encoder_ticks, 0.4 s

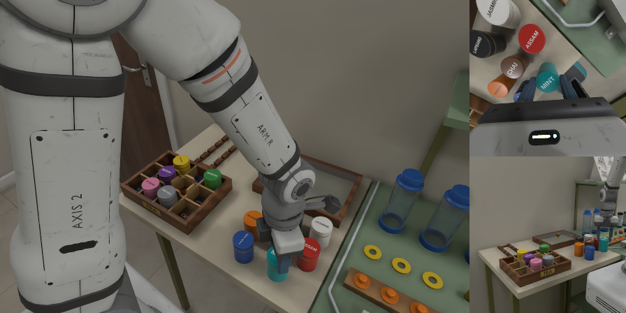R joints 21 11 141 0 29 21, 361 -114 88, 0 0 -100, -67 -74 0, 47. Torso joints 524. Base. Camera 53 -271 627, 60 50 -63, 61 -79 -5
2286,2175,3647,2052,2373,2285,47,524,0,0,2048

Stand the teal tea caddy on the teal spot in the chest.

2201,2057,3632,2052,2507,2370,43,524,0,0,2048
